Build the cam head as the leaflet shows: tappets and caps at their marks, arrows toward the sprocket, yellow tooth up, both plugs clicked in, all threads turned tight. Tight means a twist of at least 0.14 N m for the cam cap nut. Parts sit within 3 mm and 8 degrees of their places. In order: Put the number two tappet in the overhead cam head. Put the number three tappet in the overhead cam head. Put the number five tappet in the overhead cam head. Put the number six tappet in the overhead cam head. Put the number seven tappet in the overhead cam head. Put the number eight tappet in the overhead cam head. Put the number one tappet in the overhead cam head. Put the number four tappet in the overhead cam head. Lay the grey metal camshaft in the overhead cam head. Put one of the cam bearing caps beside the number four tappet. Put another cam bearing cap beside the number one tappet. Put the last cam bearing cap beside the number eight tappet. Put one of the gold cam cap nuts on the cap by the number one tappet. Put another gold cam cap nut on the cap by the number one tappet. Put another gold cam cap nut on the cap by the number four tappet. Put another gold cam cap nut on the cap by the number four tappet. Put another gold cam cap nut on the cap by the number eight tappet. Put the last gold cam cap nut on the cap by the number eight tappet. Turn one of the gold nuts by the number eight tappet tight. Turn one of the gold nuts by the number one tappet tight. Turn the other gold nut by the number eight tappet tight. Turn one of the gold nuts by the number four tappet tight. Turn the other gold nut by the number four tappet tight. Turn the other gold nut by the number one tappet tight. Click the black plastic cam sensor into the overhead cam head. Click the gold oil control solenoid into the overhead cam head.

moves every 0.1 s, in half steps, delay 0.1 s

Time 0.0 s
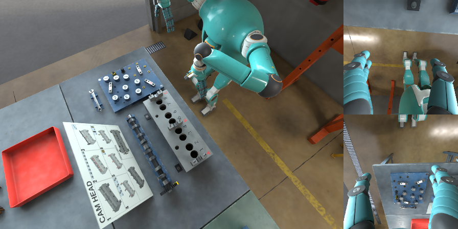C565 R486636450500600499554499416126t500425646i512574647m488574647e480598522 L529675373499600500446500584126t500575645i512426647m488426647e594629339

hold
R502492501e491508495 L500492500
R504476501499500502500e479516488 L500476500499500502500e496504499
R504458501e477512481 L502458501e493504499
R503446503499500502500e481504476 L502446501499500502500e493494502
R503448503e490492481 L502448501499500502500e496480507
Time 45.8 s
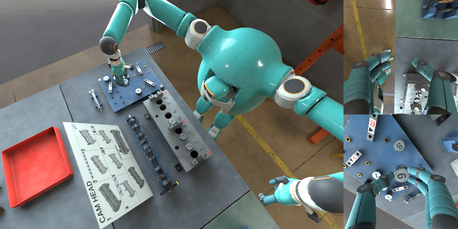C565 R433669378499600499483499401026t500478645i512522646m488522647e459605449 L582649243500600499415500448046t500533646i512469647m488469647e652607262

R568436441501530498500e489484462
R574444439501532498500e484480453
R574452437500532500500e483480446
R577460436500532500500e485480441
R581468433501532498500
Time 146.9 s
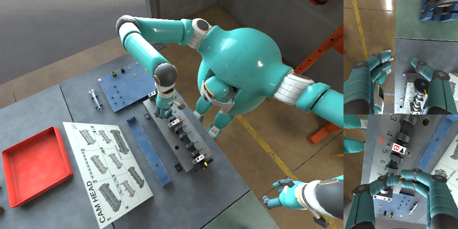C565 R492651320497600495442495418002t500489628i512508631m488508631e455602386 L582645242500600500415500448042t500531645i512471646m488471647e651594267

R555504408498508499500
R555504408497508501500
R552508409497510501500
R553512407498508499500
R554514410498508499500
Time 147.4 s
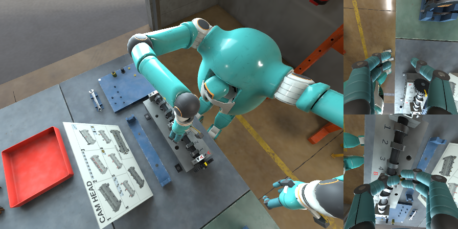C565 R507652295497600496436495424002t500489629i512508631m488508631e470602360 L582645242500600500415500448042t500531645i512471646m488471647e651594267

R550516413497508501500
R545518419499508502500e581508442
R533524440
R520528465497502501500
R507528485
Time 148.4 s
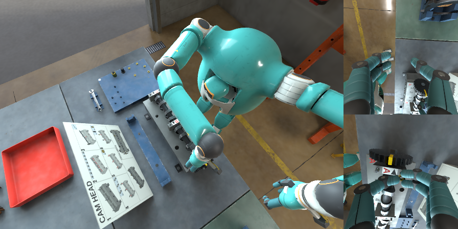C565 R521662271496600495430494429002t500489629i512508631m488508631e492608341 L582645242500600500415500448042t500531645i512471646m488471647e651594267

R498506499
R498512499500502500500
R498512499500510500500
R500508500500522500500
R501508498500542500500
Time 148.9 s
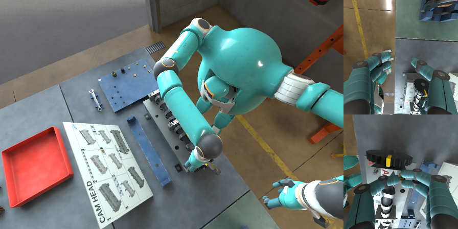C565 R520664271496600496426494433002t500489629i512508631m488508631e491609341 L582645242500600500415500448042t500531645i512471646m488471647e651594267

R501508498500554500500
R500506500500538500500
hold
hold
hold
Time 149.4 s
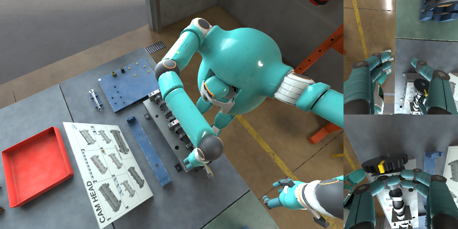C565 R521665271495600497410495457002t500489629i512508631m488508631e493609341 L582645242500600500415500448042t500531645i512471646m488471647e651594267

Rt500502499i500497499m500497498
Rt500500501i500499500m500499500
Rt500498500i500502500m500502500
Rt500497500i500503500m500503500
R500502500t500496500i500505500m500504500
Rt500495500i500507500m500507500
Rt500497500
hold
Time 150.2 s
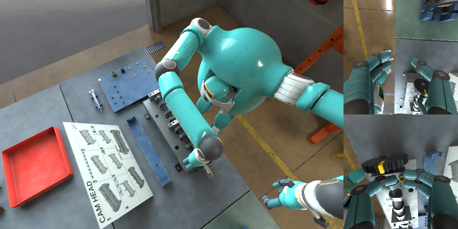C565 R521665271495600497410495457013t500484629i512514631m488514631e493609340 L582645242500600500415500448042t500531645i512471646m488471647e651594267

Rm500501499
Ri500500499
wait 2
R500492500
R500478500
R496470509e494476508
R488474527
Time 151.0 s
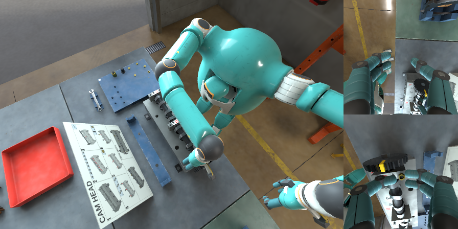C565 R521663271495600497410495457016t500483629i512516630m488516630e493608341 L582645242500600500415500448042t500531645i512471646m488471647e651594267

R476480553
R467484577501498498500
R462490590
R461492596
R460492598503498499500e431486576
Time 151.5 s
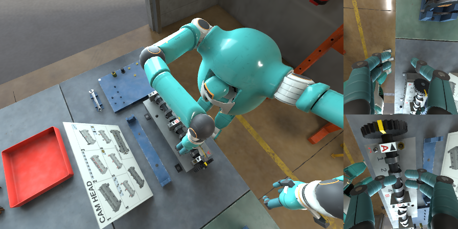C565 R514658286496600496410495456016t500483629i512516630m488516630e477603352 L582645242500600500415500448042t500531645i512471646m488471647e651595267

R460496598e438488579
R460498598503498497500e442494584
R460498598
R458500597503498499500
R458502597503498499500
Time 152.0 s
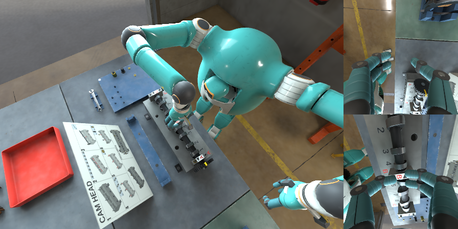C565 R503656313497600497411496454016t500483629i512516630m488516630e460601375 L582645242500600500415500448042t500531645i512471646m488471647e651594267

R461502596
R461502596503498499500
R458506597
R459508596503498499500
R461508596501498498500
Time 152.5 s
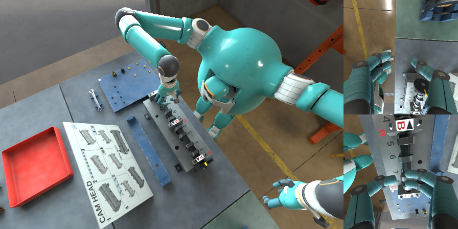C565 R491657340497600497412496453016t500483629i512516630m488516630e451602404 L582645242500600500415500448042t500531645i512471646m488471647e651594267

R461508596501498498500
R461512596503498497500
R459514596
R460516594503498499500
R462520595
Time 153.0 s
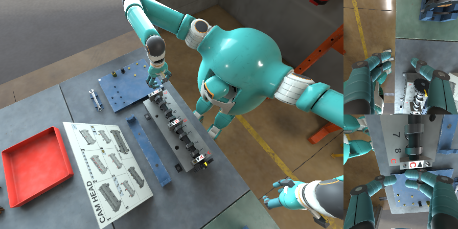C565 R480660367498600498413498451016t500483629i512516630m488516630e455603438 L582645242500600500415500448042t500531645i512471646m488471647e651594267

R462524595501498498500
R463526593
R463530593500498500500e586490587
R462536588
R464542585500498500500
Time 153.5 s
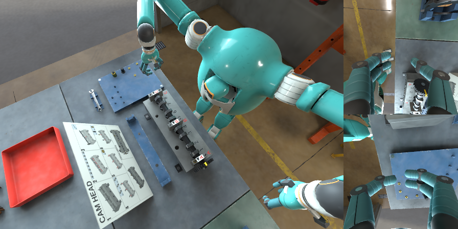C565 R469667393499600499414499450016t500483629i512516630m488516630e476601468 L582645242500600500415500448042t500531645i512471646m488471647e651594267

R466552586503498499500
R468560576
R471568564500498500500
R480572548500496500500
R488570532e489504495
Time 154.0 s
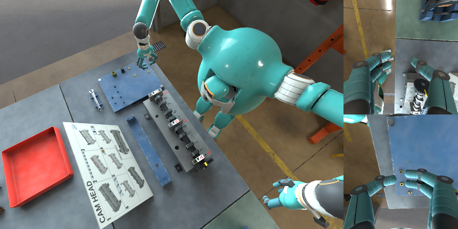C565 R460683415500600499414500448016t500483629i512516630m488516630e491597478 L582645242500600500415500448042t500531645i512471646m488471647e651594267

R493556515e484508493
R498532505
R499516502
hold
hold
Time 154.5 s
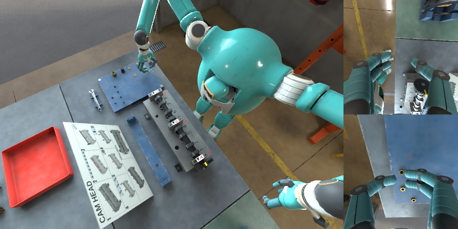C565 R458695419500600499415500447016t500483629i512516630m488516630e488598476 L582645242500600500415500448042t500531645i512471646m488471647e651595267

hold
R500512500498500505500
R502522501494502508500
R501524503495502506500
R499524502
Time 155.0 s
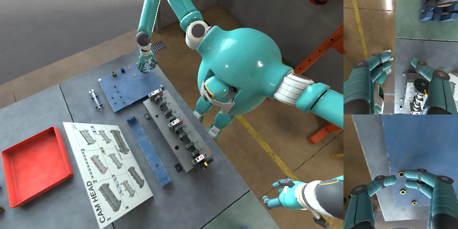C565 R458699419496600497415495448016t500483629i512516630m488516630e488598476 L582645242500600500415500448042t500531645i512471646m488471647e651595267

R500520500
R500516500
hold
R500502500
hold
Rt500500501
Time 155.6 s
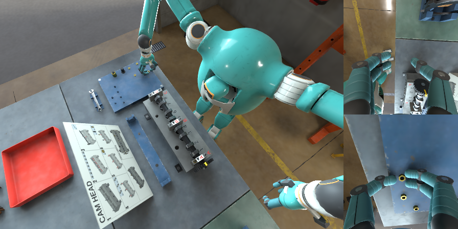C565 R458702419496600496415494448015t500484629i512516630m488516630e486598475 L582645242500600500415500448042t500531645i512471646m488471647e651595267

Rt500503501i500496500m500496500
Rt500504501
Ri500496500m500495500
Rt500503500i500496500m500495500
Rt500503500i500496500m500495500
Rt500503500i500496500m500495500
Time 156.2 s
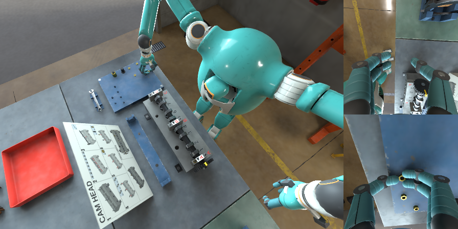C565 R458702419496600496415494448005t500488629i512511630m488510630e486598475 L582645242500600500415500448042t500531645i512471646m488471647e651595267

Rt500498500i500495500m500495500
Rt500499500i500499500m500498500
Rt500502499i500499499m500499499
Rt500506498i500498498m500498498
R500502500t500507497i500496497m500496497
hold
Ri500495497m500494497
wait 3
R500500500
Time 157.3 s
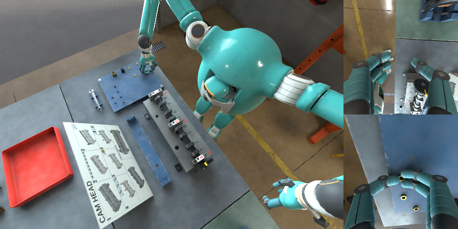C565 R458702419496600496415494448002t500489629i512509630m488508631e486598475 L582645242500600500415500448042t500531645i512471646m488471647e651595267

R500492500
R500478500
R500462496
R502448490
R508432473e518502513
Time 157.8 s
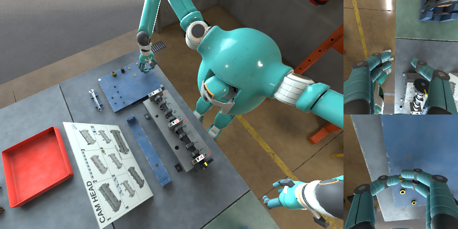C565 R458696419495600496415494448002t500489629i512509630m488508631e489597476 L582645242500600500415500448042t500531645i512471646m488471647e651595267

R512422455e505508509
R517424438
R523430425
R527438416
R530446410
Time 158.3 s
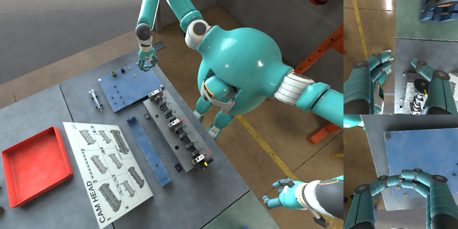C565 R462676403495600496415494448002t500489629i512509630m488508631e487599476 L582645242500600500415500448042t500531645i512471646m488471647e651594267

R534454406500500500500
R535460404
R537466403
R540468402
R540472402500500500500e431504377
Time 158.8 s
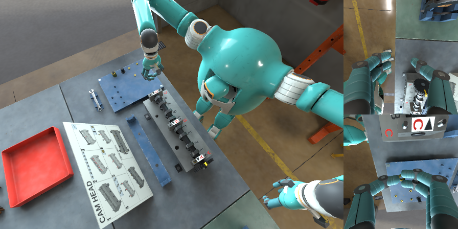C565 R473664377495600496415494448002t500489629i512509630m488508631e464602456 L582645242500600500415500448042t500531645i512471646m488471647e651594267

R542474403e447500369
R544478402500500500500e461496368
R544480402e476494368
R546482402e490492372
R548484403
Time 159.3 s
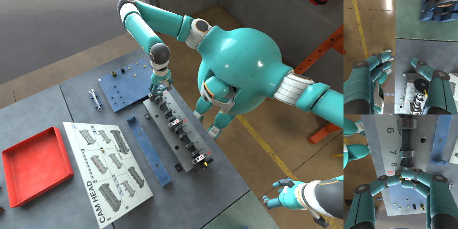C565 R485657350495600497415495448002t500489629i512509630m488508631e451602420 L582645242500600500415500448042t500531645i512471646m488471647e651595267

R551488402
R551488402
R552490405
R554492406
R556494405e547490401
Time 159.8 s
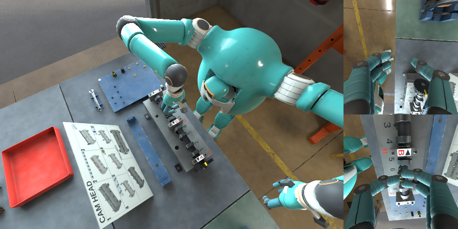C565 R499654323496600497415495448002t500489629i512509630m488508631e455601387 L582645242500600500415500448042t500531645i512471646m488471647e651594267

R557496407
R559498408
R562500407
R563502410
R564506412
